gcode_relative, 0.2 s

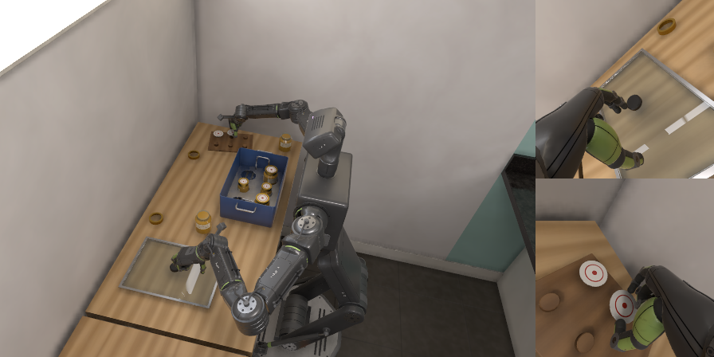R 513 -635 44, 0 0 -100, 48 -88 0, 29, tips 16 17 107, 16 77 108, 6 44 65, -10 42 57, -22 41 52. L 430 252 87, -1 0 -100, -100 9 1, 76, tips 15 -1 124, 23 -92 126, 6 -93 125, -10 -40 66, -22 -39 60. Base. Camera 88 1067 1348, 9 -73 -68, -98 -20 9

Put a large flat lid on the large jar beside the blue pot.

T1 G91 G1 X-1.8 Y23.6 Z16.4 A0.0 B0.0 C0.0 S14.0
T2 G91 G1 X0.0 Y0.0 Z0.0 A0.0 B0.0 C0.0 S76.5
